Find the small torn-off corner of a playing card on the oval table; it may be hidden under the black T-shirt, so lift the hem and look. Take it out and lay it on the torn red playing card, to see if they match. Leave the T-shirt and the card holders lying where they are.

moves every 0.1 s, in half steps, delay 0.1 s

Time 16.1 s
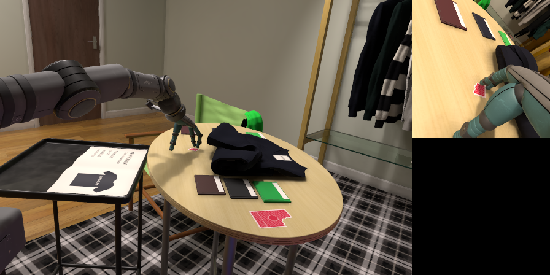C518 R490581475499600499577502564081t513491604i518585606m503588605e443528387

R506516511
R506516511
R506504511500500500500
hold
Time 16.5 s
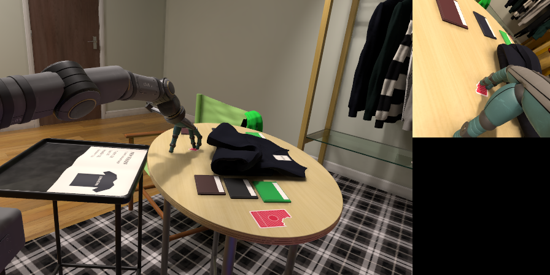C518 R490583475499600499577501564081t513491604i518585606m503588605e443528387

hold
hold
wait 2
R503504511500500503500t500502500m500499500
R494504510499508504500t500509501i500496500m500494500
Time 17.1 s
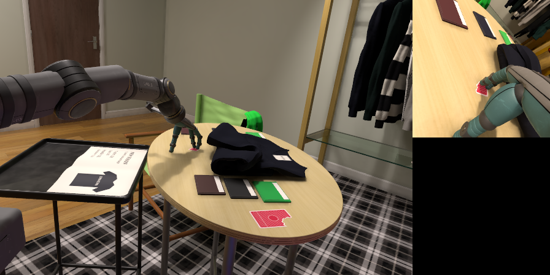C518 R490583475499600499577502564081t513491604i518585606m504588605e443528387

R482504505497516503500t500514501i500491500m500488500
R475504504497520503500t500513500m500488500
R476504500497522503500t500511500m500488500
R476504500497522503500t500511500i500493499m500488500
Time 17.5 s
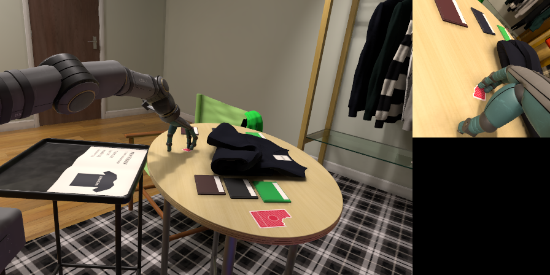C518 R485583474497600498584504555058t513506605i518576606m503576605e442524387

R473504500497522503500t500514500i500490499m500488500
R473504500497522503500t500512500i500490500m500488500
R474504499497522503500t500504500i500488500m500489500
R476504497499522501500t500503500i500490500m500495500
